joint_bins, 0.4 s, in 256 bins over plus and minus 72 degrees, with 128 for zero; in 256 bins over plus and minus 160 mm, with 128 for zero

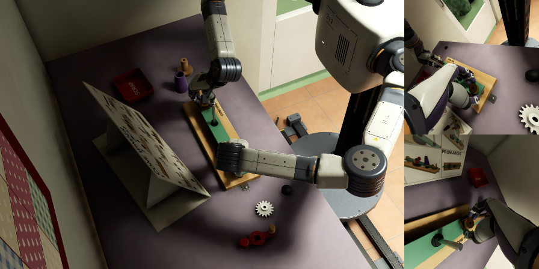R joints 103 20 -112 100 79 -99 130, 525 -117 81, -14 -4 -99, 58 -81 -5, 35, tips 15 22 124, 24 72 125, 7 72 125, -10 40 66, -22 39 60. L joints 88 41 -96 81 127 -79 -87, 527 159 71, 1 0 -100, 53 85 0, 35, tips 15 -22 124, 23 -72 126, 7 -72 125, -10 -40 66, -21 -39 59. Torso joints 615. Base. Camera 866 853 1252, -19 -57 -80, -92 39 -6

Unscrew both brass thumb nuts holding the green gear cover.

128 128 128 128 128 128 128 69 128 132 128 128 125 128 128 123 128 128 128 128 128 128 128 128 128 128 128 128 128 128 67 128 124 128 128 134 128 128 133 128 128 128 128 128 128 128 128 128 128 128
